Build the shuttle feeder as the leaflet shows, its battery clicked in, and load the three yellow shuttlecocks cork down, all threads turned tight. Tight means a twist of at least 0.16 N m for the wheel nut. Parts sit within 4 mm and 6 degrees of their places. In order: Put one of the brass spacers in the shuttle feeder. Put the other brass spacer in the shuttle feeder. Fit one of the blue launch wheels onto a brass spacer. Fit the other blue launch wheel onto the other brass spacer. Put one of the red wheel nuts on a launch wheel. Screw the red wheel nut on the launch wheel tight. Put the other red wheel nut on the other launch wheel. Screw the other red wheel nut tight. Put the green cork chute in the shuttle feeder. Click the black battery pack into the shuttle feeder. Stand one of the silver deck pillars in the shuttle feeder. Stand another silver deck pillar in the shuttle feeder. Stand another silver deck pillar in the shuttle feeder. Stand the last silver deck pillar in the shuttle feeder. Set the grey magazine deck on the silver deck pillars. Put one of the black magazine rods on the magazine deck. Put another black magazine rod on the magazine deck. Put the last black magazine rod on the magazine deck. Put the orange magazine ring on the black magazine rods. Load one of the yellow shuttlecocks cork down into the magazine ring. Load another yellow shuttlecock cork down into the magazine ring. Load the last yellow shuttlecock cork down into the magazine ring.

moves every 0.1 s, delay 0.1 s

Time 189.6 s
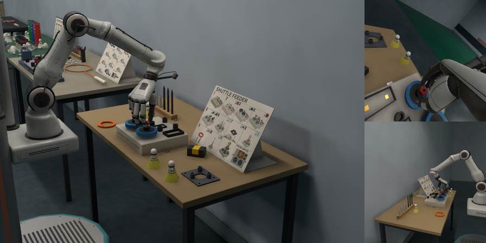C520 R460685755500600501471501404040t522535677i534597678m509597678r486558590l470556583e380568751

R499499500499447499500l500500501
R499498500500447499500t500502500i499500500r500499502
R499498500500447499500t500507499i499497500m500497500r500499500l500500498
R498499500500451498500t500502500i499500500m500500501r500500501l501500500
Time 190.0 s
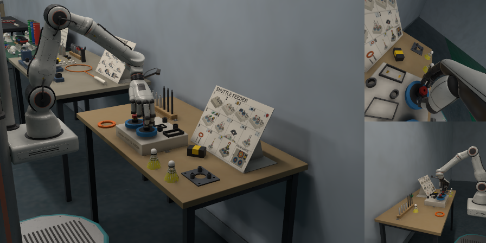C520 R460685755498600501549501413039t522536677i534597678m509597678r486557593l470556585e361561743

R498499500501458498500t500507498i500496499m500497499r500500498l501500498
R498498500501467499500t499499500i500499500m500499500r500500501l500500501
R499498500500478499500t499502501i501497501m500495500
R500500499500487498500t500506501i500493501m500491501l500500501
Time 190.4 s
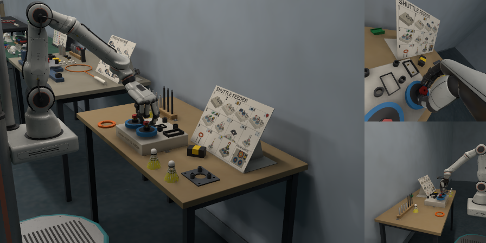C520 R460684755499600500589501453032t522541676i533594678m509594678r486557593l470556584e350559737

R500502499t500503500i500496500m500497500
R500502499501499500500t501506499i499496499m500497499r500500498l501500499
Rt501512496i499496498m500495497r500500496l501500496
Rt501518495i499492498m500492497r500500496
